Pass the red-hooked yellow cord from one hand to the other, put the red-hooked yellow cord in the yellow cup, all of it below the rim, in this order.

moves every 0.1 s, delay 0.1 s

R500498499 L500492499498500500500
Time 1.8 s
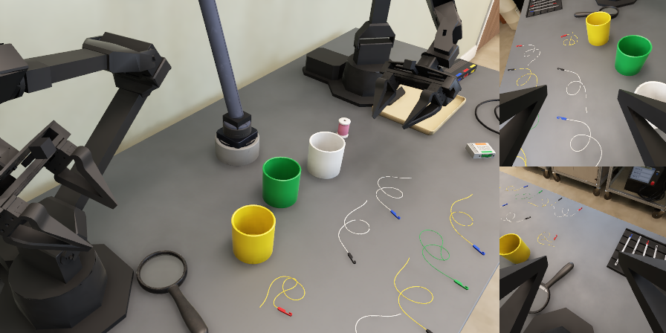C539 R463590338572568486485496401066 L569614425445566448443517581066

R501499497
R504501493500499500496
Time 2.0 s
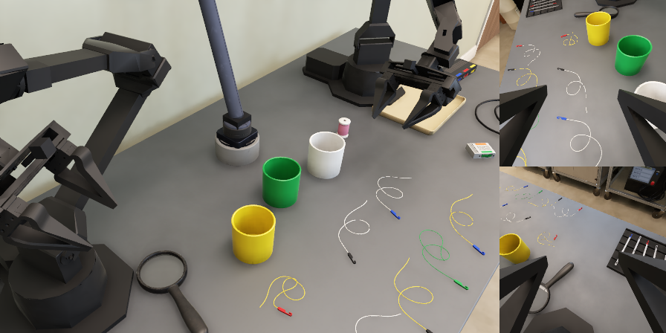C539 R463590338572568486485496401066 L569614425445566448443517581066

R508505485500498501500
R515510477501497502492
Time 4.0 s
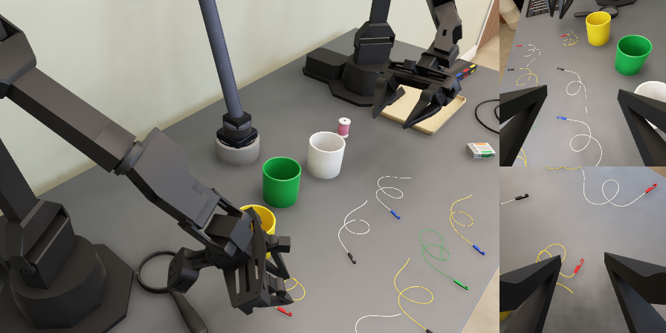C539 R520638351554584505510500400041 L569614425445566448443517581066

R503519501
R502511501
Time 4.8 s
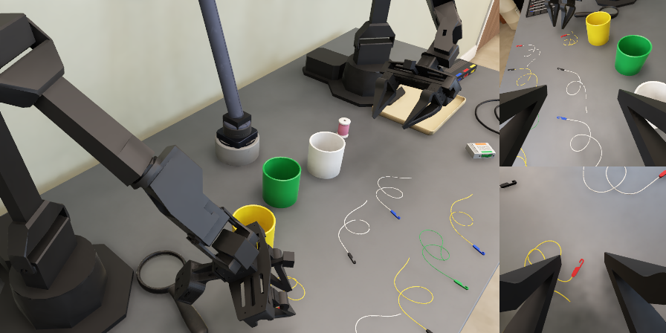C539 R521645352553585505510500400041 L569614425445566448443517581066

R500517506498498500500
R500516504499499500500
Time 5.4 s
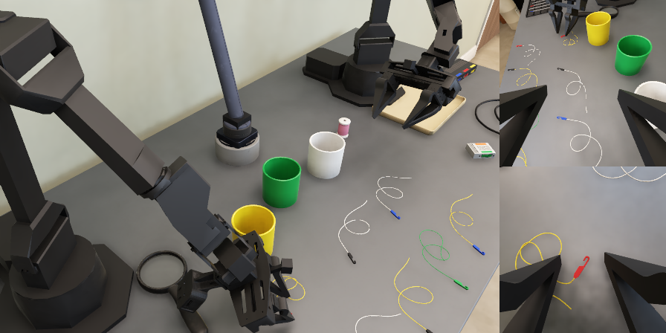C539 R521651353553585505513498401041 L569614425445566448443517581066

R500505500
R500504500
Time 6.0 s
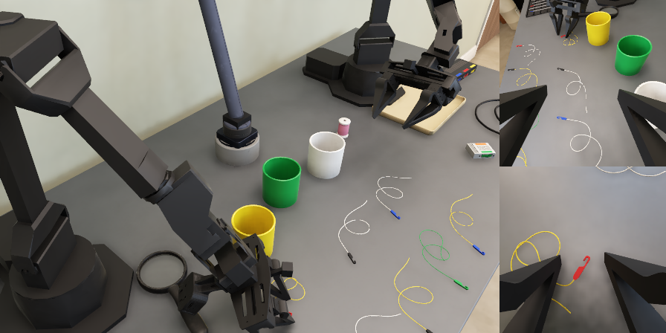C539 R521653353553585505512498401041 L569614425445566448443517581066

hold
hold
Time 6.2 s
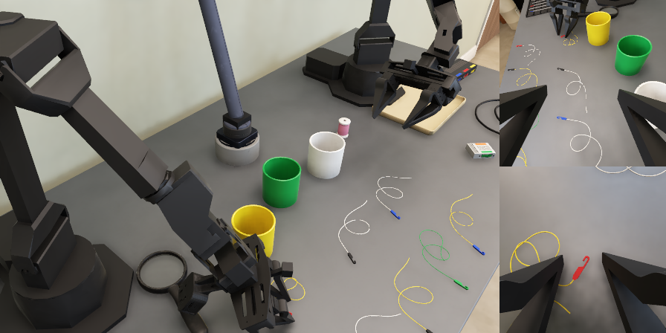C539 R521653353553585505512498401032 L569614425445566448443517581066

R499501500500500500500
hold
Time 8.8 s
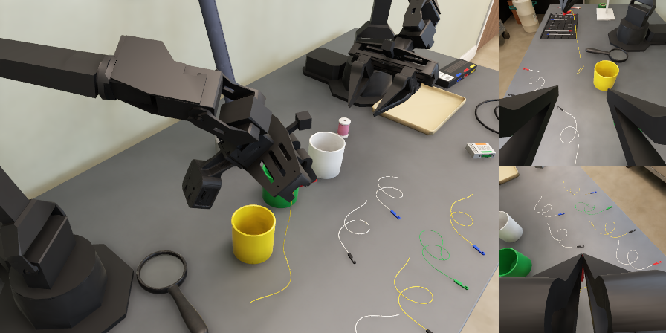C539 R526594366561575524537500407000 L549596407447558438427506568045

R510419532503492491500 L478473477497495504500
R511425534503492493500 L479475480497495504496
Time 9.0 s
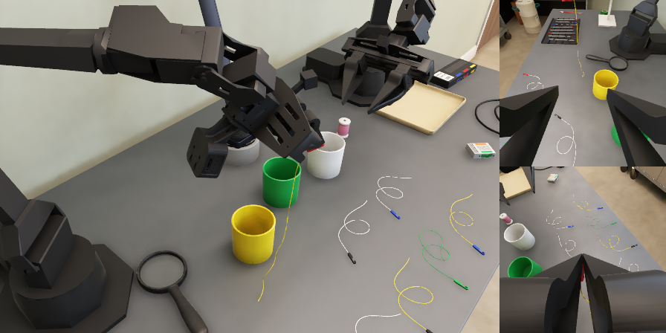C539 R528581370563572528541500409000 L546593404447557437425504566045

R513435535502493494500 L482477482497496503500
R512444534502494495500 L484478484497497503500
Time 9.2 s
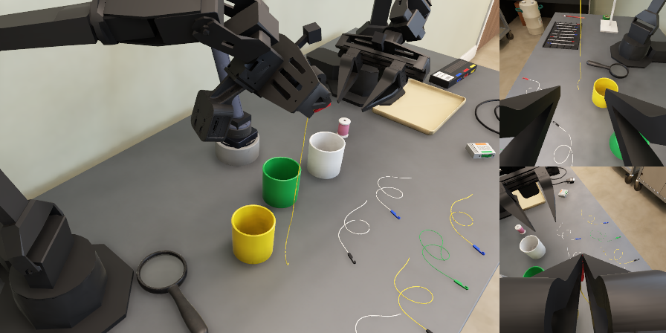C539 R530570375565569532544500410000 L542590401448556435423503564041

R511453531502495496500 L487480486497497503500
R510461527502495496500 L489482487
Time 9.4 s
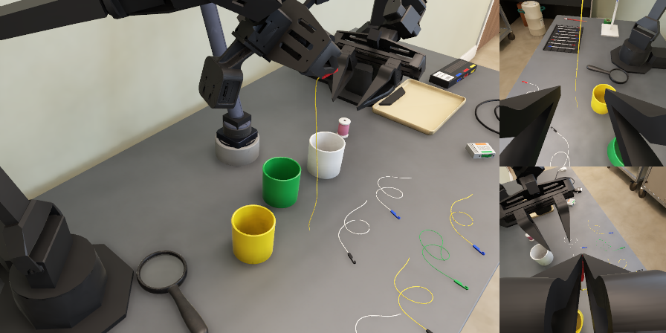C539 R532561381565567535547500412000 L540588399449555434422502562041

R508470521 L491483490497498502500
R506477516 L493485492
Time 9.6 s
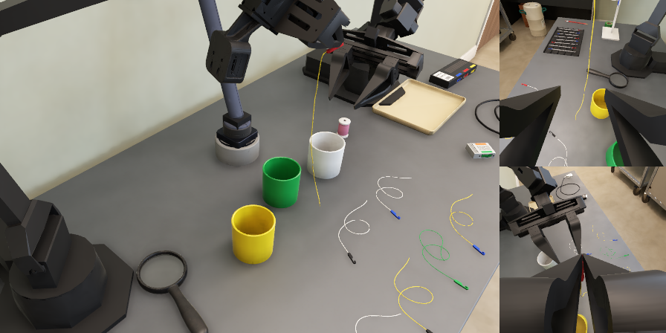C539 R533555385565566537549500413000 L538587397449554433421501561041

R504484511501498498500 L495487495
hold
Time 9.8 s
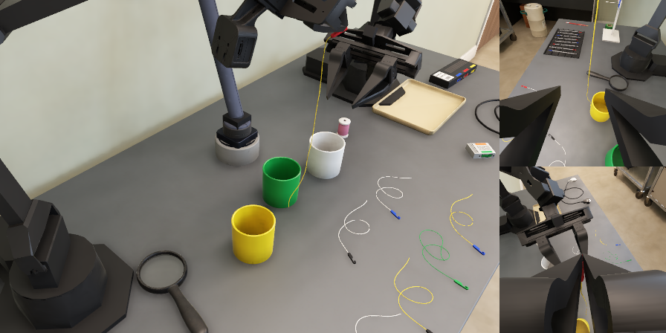C539 R534552388565565538551500414000 L537586396449554433420501560041

hold
R500493502
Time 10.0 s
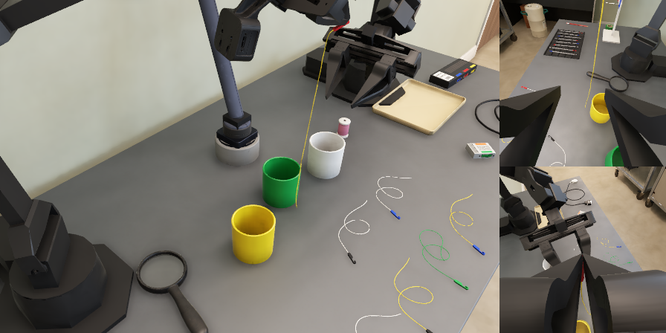C539 R535551389565565539551500414000 L537586395449554432420501560041

L498490498
hold
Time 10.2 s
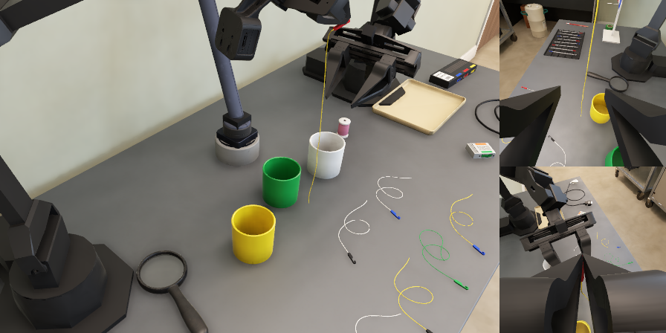C539 R535551389565565539551500414000 L537586395449553432420501560041

hold
hold
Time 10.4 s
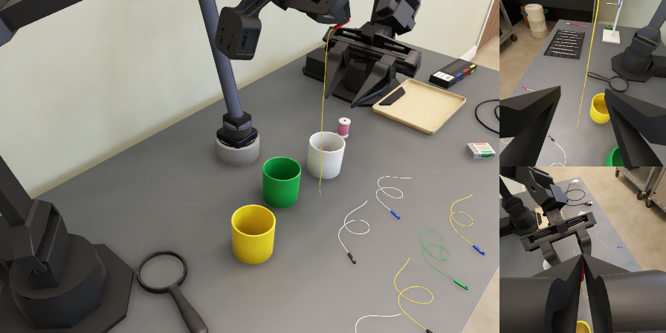C539 R535551389565565539551500414000 L537586395449553432420501560041

hold
hold
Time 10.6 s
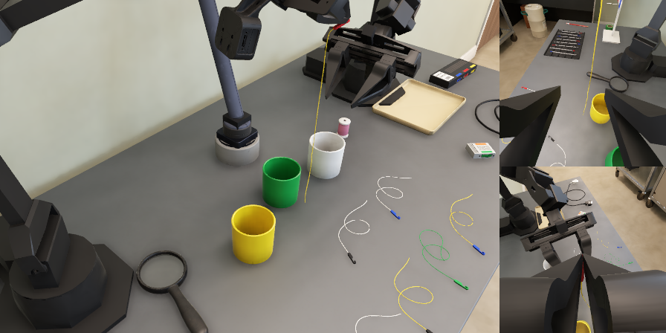C539 R535551389565565539551500414000 L537586395449553432420501560041

hold
hold
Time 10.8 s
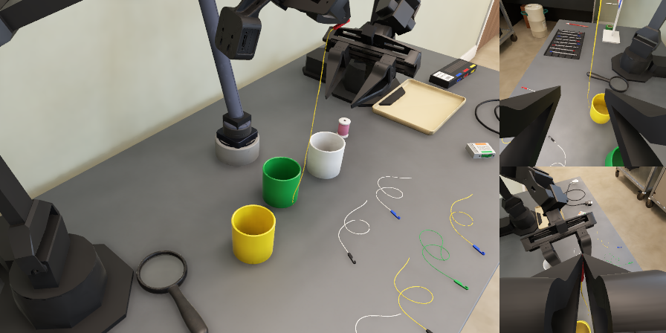C539 R535551389565565539551500414000 L537585395449553432420501560041

hold
hold
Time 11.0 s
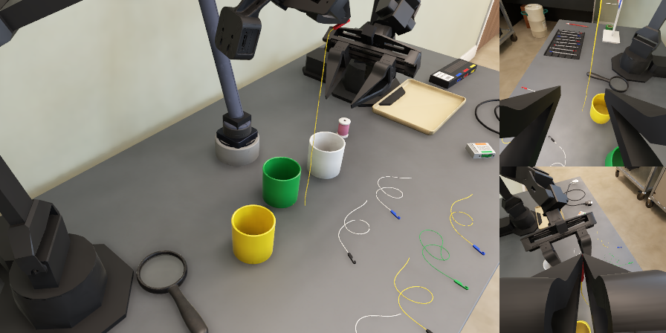C539 R535551389565565539551500414000 L537585395449553432420501560041

hold
hold
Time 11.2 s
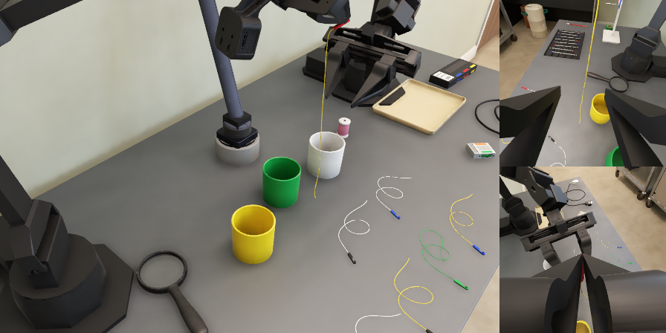C539 R535551389565565539551500414000 L537585395449553432420501560041

hold
hold
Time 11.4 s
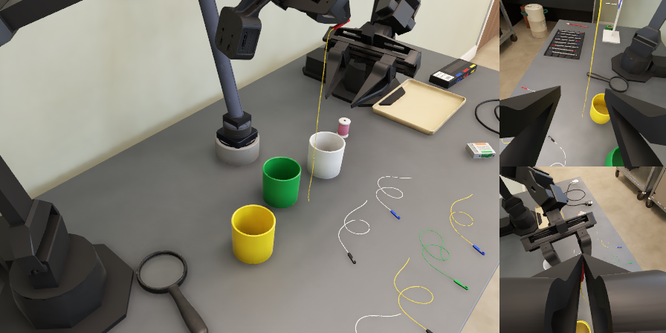C539 R535551389565565539551500414000 L537585395449553432420501560041

hold
hold
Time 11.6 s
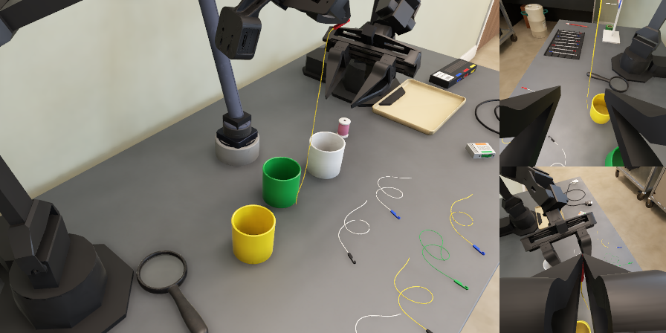C539 R535551389565565539551500414000 L537585395449553432420501560041

hold
hold
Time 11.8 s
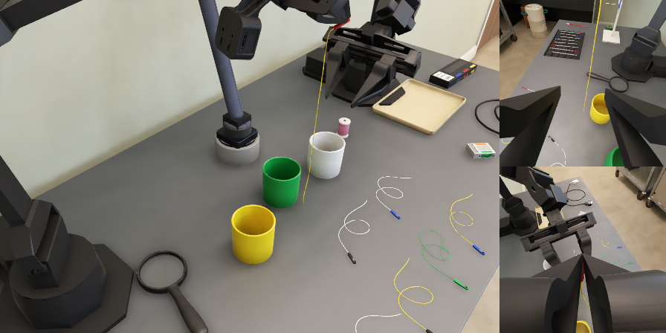C539 R535551389565565539551500414000 L537585395449553432420501560041

hold
hold
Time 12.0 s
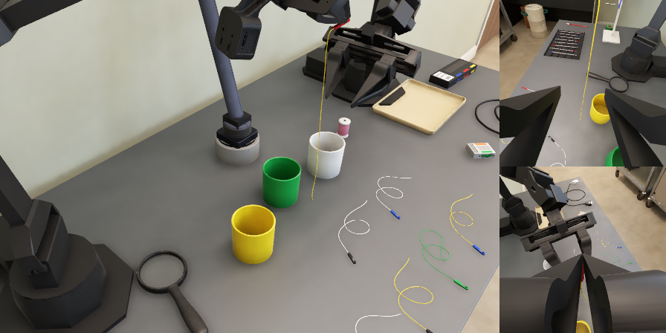C539 R535550389565565539551500414000 L537585395449553432420501560041

hold
hold
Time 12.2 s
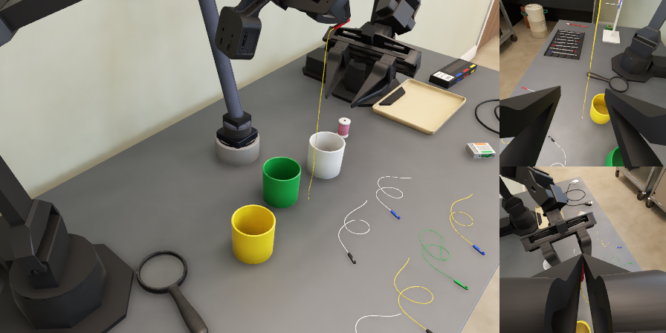C539 R535550389565565539551500414000 L537585395449553432420501560041

hold
hold
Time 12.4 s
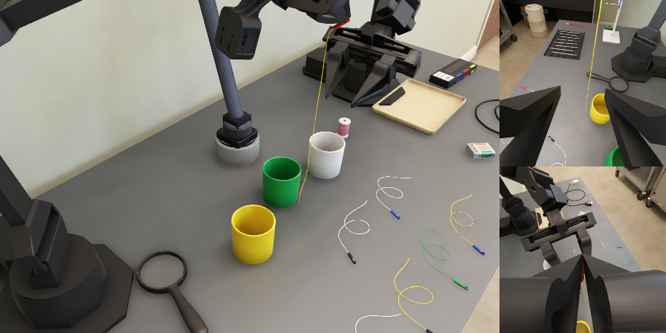C539 R535550389565565539551500414000 L537585395449553432420501560041

hold
hold
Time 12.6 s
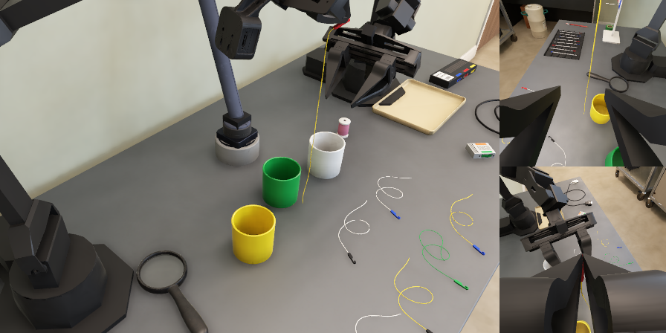C539 R535550389565565539551500414000 L537585395449553432420501560041

hold
hold
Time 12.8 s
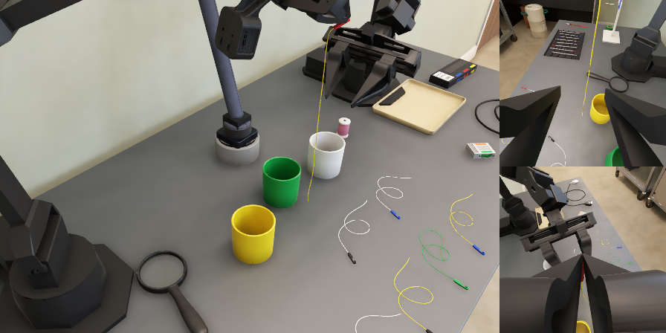C539 R535550389565565539551500414000 L537585395449553432420501560041

hold
hold
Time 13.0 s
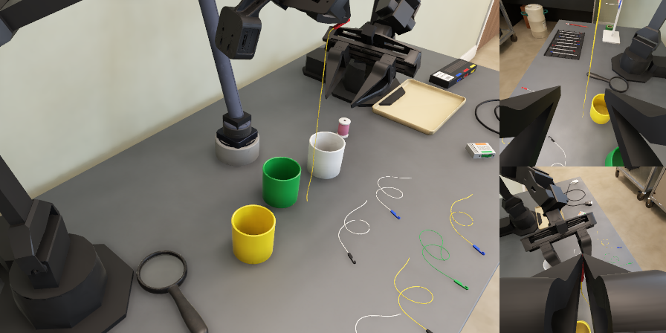C539 R535550389565565539551500414000 L537585395449553432420501560041

hold
L493489494
L487487488
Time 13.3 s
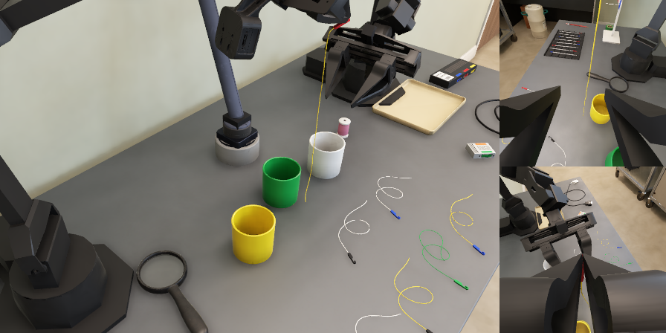C539 R535550389565565539551500414000 L537585395449553432420501560041

L480485482498500501500
L476485479
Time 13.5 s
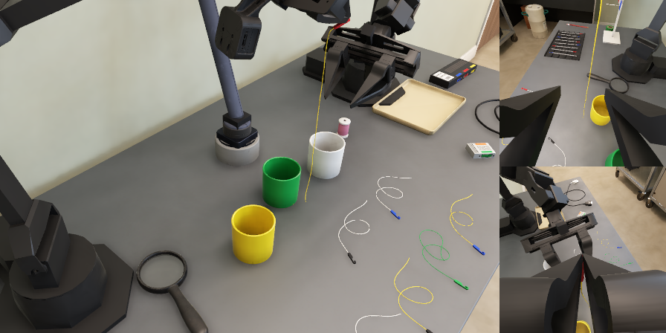C539 R535550389565565539551500414000 L536585394450553432420501560041

L476486479
L479488480
